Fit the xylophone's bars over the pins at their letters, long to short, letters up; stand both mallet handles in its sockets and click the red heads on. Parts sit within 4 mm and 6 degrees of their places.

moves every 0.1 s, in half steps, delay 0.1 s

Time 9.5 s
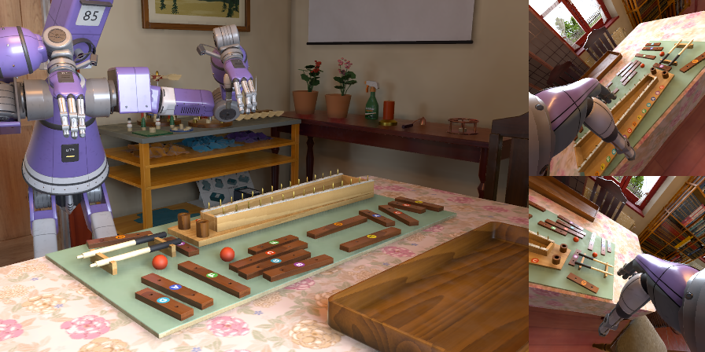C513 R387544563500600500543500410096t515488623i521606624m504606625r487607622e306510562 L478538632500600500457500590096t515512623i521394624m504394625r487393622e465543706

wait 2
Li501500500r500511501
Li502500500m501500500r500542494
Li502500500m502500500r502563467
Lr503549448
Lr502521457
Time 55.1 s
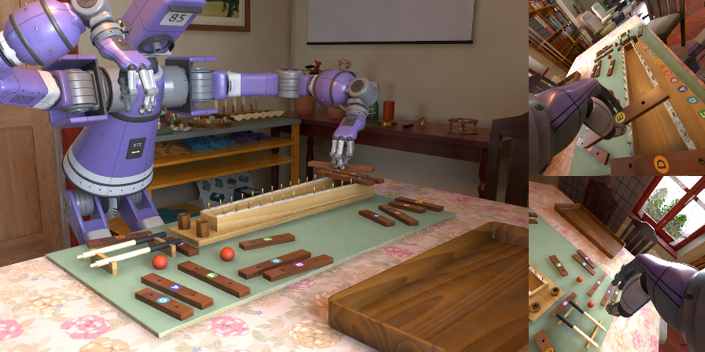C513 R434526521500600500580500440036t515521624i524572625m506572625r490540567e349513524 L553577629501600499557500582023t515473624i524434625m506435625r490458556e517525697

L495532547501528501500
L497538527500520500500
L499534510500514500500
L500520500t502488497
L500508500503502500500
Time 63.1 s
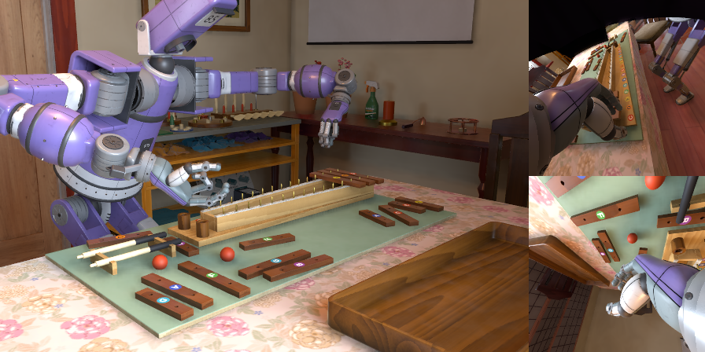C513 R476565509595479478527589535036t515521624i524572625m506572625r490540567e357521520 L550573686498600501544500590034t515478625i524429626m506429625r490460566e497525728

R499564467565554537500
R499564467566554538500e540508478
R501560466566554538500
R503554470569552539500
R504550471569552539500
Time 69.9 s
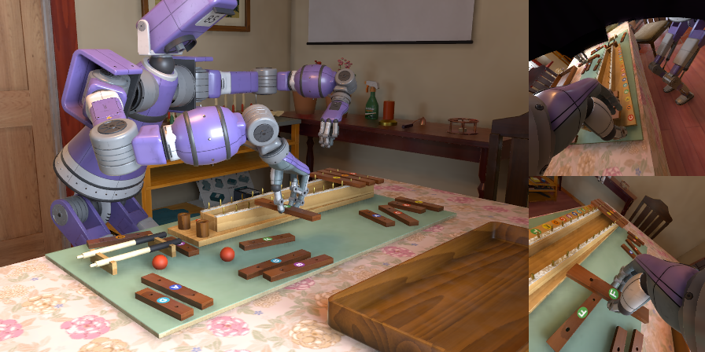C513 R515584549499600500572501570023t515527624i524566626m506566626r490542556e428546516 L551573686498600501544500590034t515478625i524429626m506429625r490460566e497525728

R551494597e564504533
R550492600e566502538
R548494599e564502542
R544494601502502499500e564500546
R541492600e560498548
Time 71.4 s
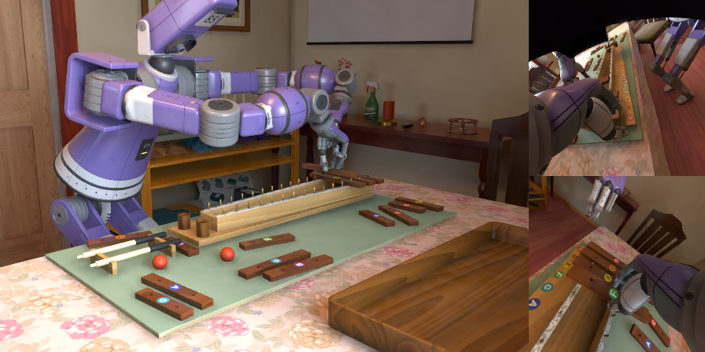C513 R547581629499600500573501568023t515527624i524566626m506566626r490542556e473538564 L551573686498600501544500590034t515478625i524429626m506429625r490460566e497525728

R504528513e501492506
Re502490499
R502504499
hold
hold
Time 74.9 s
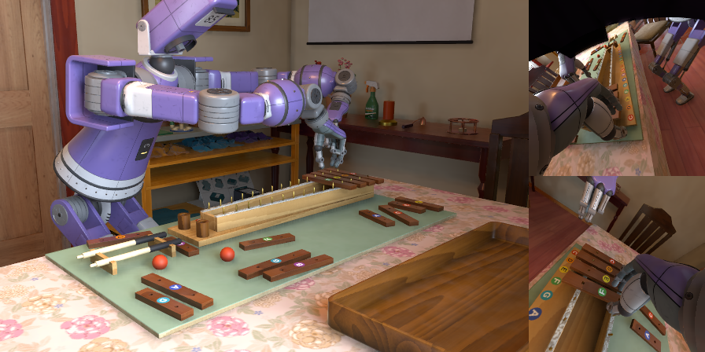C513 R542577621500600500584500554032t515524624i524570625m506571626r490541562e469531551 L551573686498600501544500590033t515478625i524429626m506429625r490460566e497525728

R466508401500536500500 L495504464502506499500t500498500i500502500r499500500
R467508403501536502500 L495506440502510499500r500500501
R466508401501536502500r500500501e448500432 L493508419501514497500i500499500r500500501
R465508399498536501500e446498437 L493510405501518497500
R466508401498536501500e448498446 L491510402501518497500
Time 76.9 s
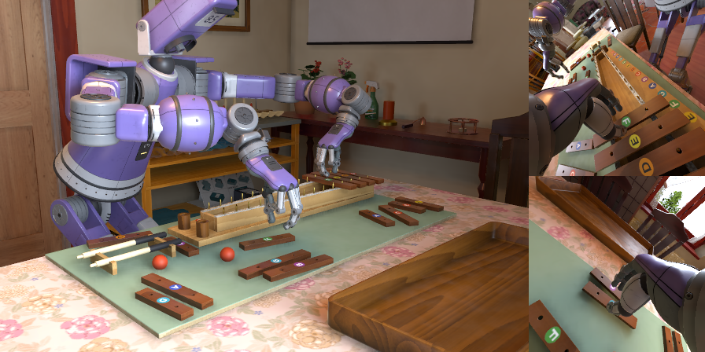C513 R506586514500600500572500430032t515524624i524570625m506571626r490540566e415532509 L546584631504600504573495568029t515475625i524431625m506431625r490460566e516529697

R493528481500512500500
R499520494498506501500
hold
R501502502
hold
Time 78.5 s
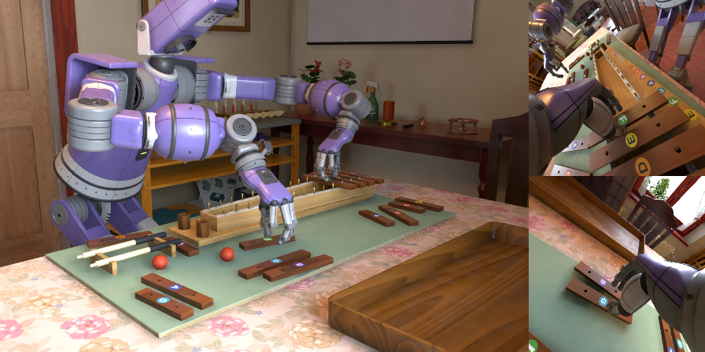C513 R505590510500600500566500425032t515524624i524570625m506571626r490540566e415534510 L546588631504600504573495568029t515475625i524431625m506431625r490460566e516531697

L500512500
L500512500t500501500
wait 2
L500500500t500503500
hold
Lt500503500
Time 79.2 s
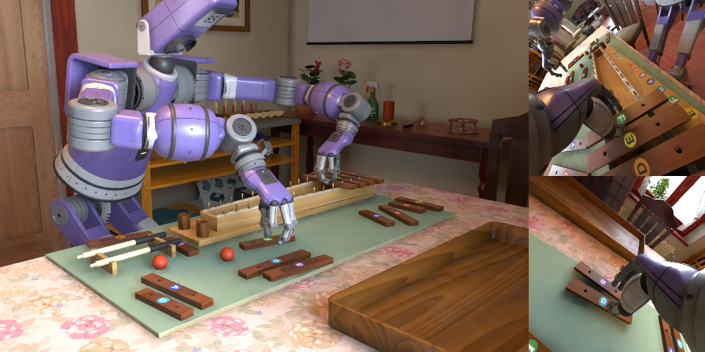C513 R504590510500600500566500425032t515524624i524570625m506571626r490540566e415534510 L546589631504600504573494568027t515474624i524431625m506431625r490460566e516532697

L501502502
Lt500503501
hold
L500502500502500499500t499504501
L498504501505500493500
L498508501510500488500
L500508500513500487500t500504501
L501508497510500488500t500505501
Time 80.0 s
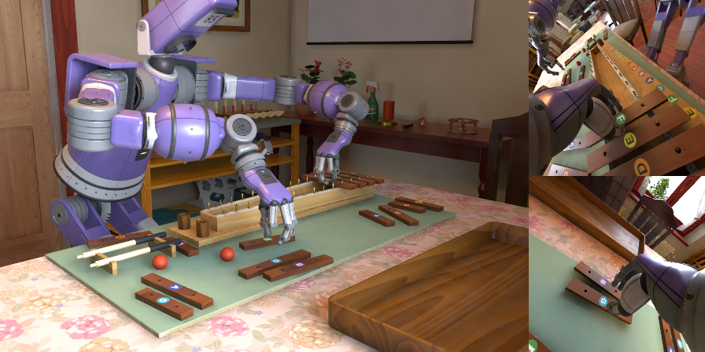C513 R504590510500600500566500425032t515524624i524570625m506571626r490540566e415534510 L546590631510599509572486568027t514474624i524431625m506431625r490460566e516530697

L500506500505500493500
Lt500505501
hold
Lt500502500i500505500m500504500
Lt500501500m500505500
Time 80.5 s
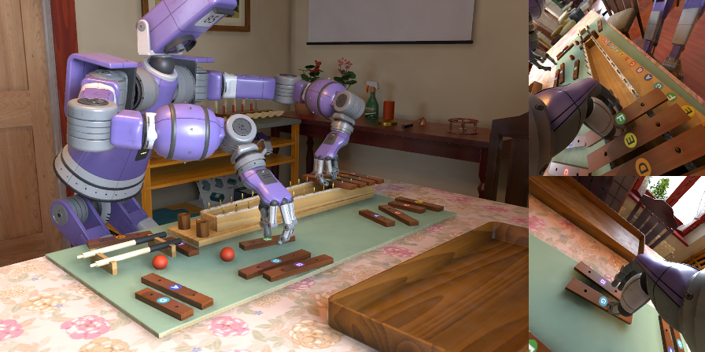C513 R504590510500600500566500425032t515524624i524570625m506571626r490540566e415534510 L545590631515598513572481567027t515474624i524432625m506432625r490460566e516530697

Li500505500m500505500
L503504501t500499500i500501500m500501500
Lt501494499i499503499m500502499r500500498
Lt501489498i499505498m500504498r500500497
Li499506498m500505498r500500497
L502504504r500500497
Lm500505498r500500497
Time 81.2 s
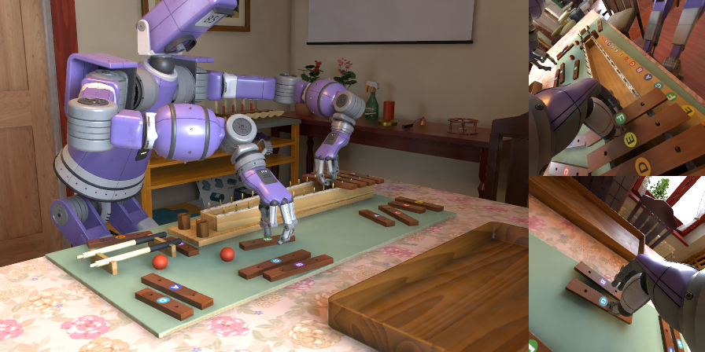C513 R504590510500600500566500425032t515524624i524570625m506571626r490540566e415534510 L546590631515598513572481567024t515473624i524434625m506434625r490460563e516530697

L504504503r500500497
hold
Lr500499497
hold
L501500502
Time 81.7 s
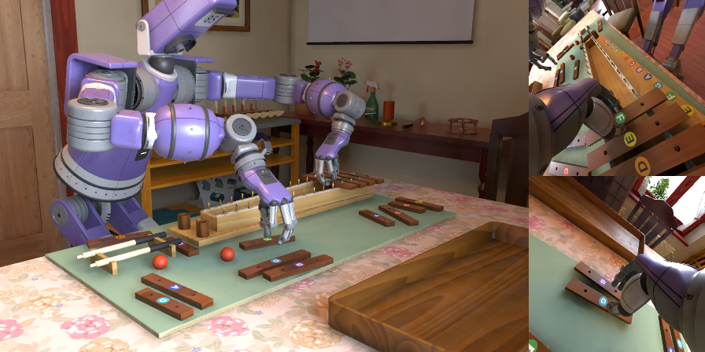C513 R504590510500600500566500425032t515524624i524570625m506571626r490540566e415534510 L546590631515598513572481567023t515472624i524434625m506434625r490459559e516530697

L501492502r500499498
L501482502
L500474500
L503470501i500505499m500504499r500499500
L503470501t500498499i500505499m500504499
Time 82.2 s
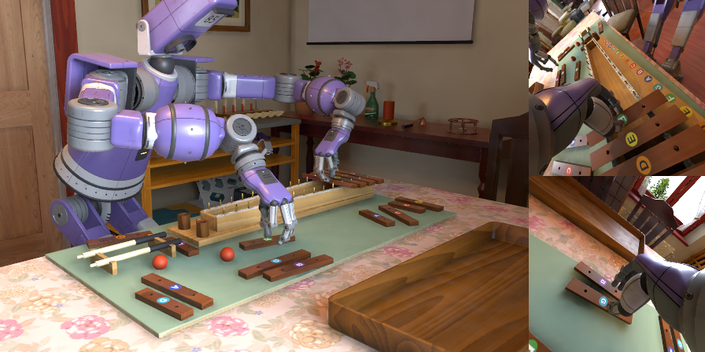C513 R504590510500600500566500425032t515524624i524570625m506571626r490540566e415534510 L546586631515598513572481567011t516464622i523437625m506437624r490458556e516528697

L501476502t499500500i500502500m500502500
L500488500t500499500i500502500m500502500
Lt499506503i500498502m500499502r500503509
Lt500502502i500501501m500502501
Lt500500502i500503501m500503501
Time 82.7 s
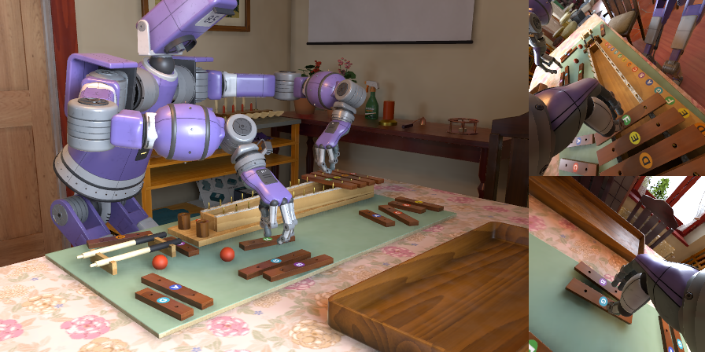C513 R505590510500600500566500425032t515524624i524570625m506571626r490540566e415534510 L546582631514598513572481567011t515466624i523440625m506440625r490460562e516527697

Lt500496500i500505500m500505500
Lt500495500i500506500m500505500
Lt500495500i500506500m500505500
R502500504500498500500 L500500500499500503500t500504500i500495500m500495500
R509498518501492497500 L500500500499500507500t500511500i500485500m500487500
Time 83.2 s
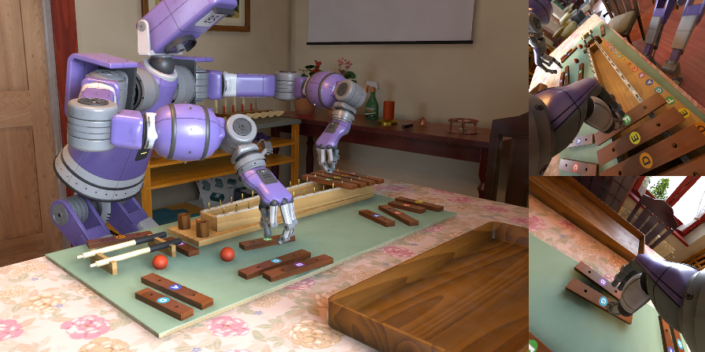C513 R505590510500600500566500425032t515524624i524570625m506571626r490540566e415534510 L546582631514598513572481567000t515461624i524447626m506447625r490460566e516527697

R517496538502484495500 L503502501497500513500t500514500i500483501m500485500
R527496558501476493500 L502502499496498518500i500490499
R535494574503468492500 L503502501495498521500i500497499
R539492583504464491500e523502506 L503502501497500517500
R539492586504464489500e526502507 L502502499499500512500
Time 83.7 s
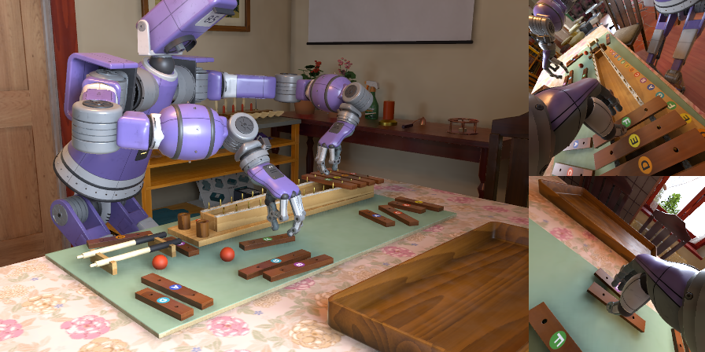C513 R511589524505600502580497440032t515524624i524570625m506571626r490540566e419535511 L546582631500600509573494568029t515475624i524431625m506431625r490460566e517530693

R539494586505464488500e530506510
R539494583506464490500e530506510
R540492585507464492500e536506513
R539492583507464492500e537506515
R539492583509464491500e540506518
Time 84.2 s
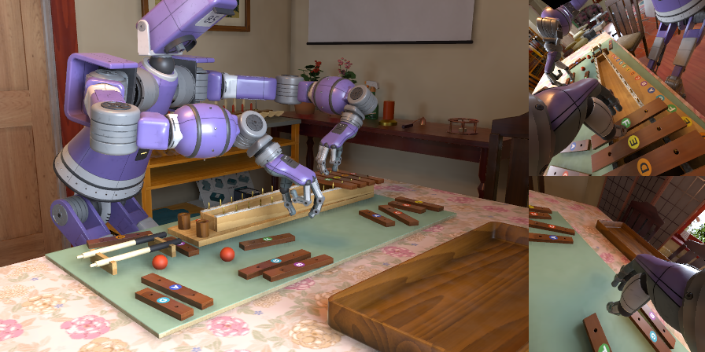C513 R522587548512599510595491470032t515524624i524570625m506571626r490540566e428537514 L546582631496599509573496568029t515475624i524431625m506431625r490460566e518530692

R539494583509464491500e544506521
R542494584510464493500e545504522
R542492584510464493500
R541492582510464493500
R540494580509464496500
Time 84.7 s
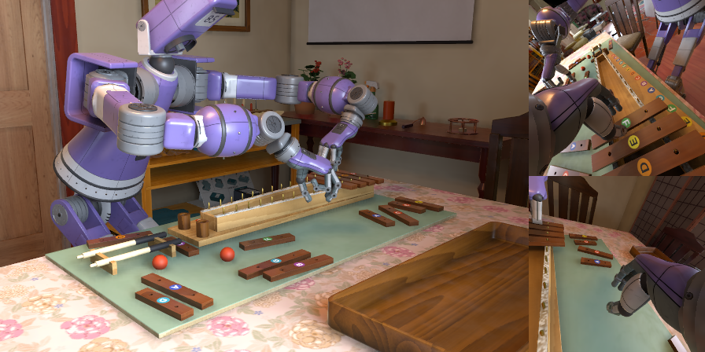C513 R534585571513597523599486503032t515524624i524570625m506571626r490540566e440538521 L546583631496599509573496568029t515475624i524431625m506431625r490460566e518530692

R541494582509464496500
R542492584511464495500
R541494582512466496500
R542494584512464496500
R543494586511464499500
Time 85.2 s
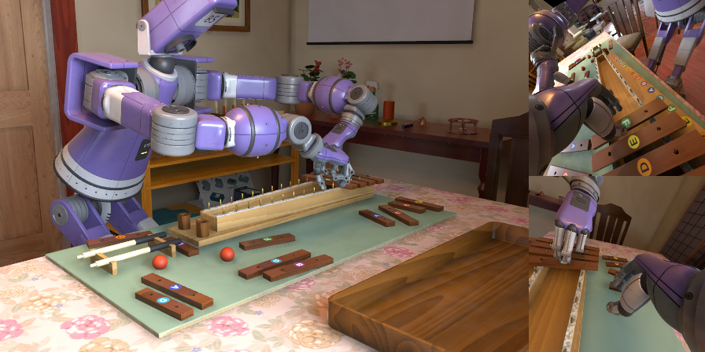C513 R545583594507593535592481534032t515524624i524570625m506571626r490540566e456542535 L546583631496599509573496568029t515475624i524431625m506431625r490460566e518530692

R542496580509466500500
R536500572508468498500
R528508555508474498500
R515520530506484499500
R507528510502490499500
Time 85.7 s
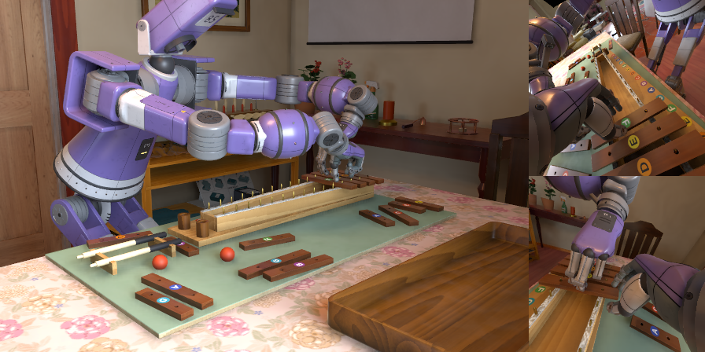C513 R554583614495590544579476557032t515524624i524570625m506571626r490540566e468547556 L546583631496599509573496568029t515475624i524431625m506431625r490460566e518530692

R502524499m500499500
R499518498500500500500
R501512497
R502508499
hold
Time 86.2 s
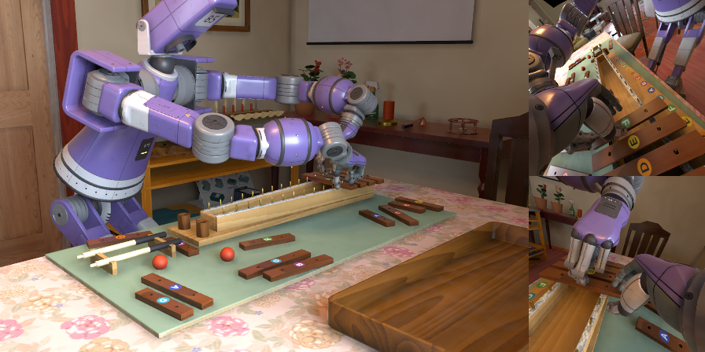C513 R554588614494589544577476559031t515524624i524570625m506570625r490540566e469549559 L546583631496599509573496568029t515475624i524431625m506431625r490460566e518530692

hold
R500502500m500501500
hold
hold
R500502500 L502512499501498502500
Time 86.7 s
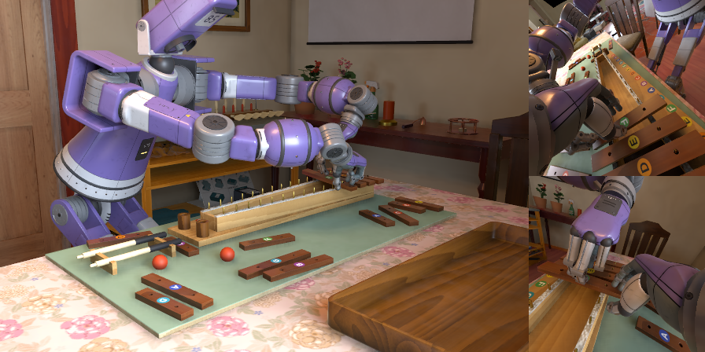C513 R554589614494590544577476559031t515524624i524570625m506570625r490540566e469549559 L546583631496599509573496568029t515475624i524431625m506431625r490460566e518530692

L504522500504496504500
L503526501
R500502500 L502520499
L500514500
L500510500t500496500i500502500m500503500
